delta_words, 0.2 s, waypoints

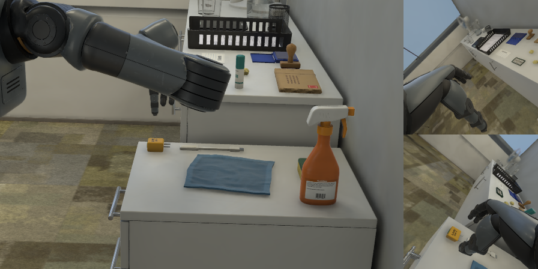R -96 523 1627, -1 100 -1, 6 1 100, 61, tips 17 8 124, 27 85 125, 6 86 125, -16 86 121. L -307 154 1785, 0 100 0, -17 0 -99, 96, tips 17 13 122, 29 -106 123, 6 -107 125, -18 -107 121. Camera 654, 1 35 94, 100 -3 0

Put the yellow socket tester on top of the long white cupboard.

R left 4 down 39 away 11 ccw 1 open 1t500499500i500500500m500500500r500500500 L right 0
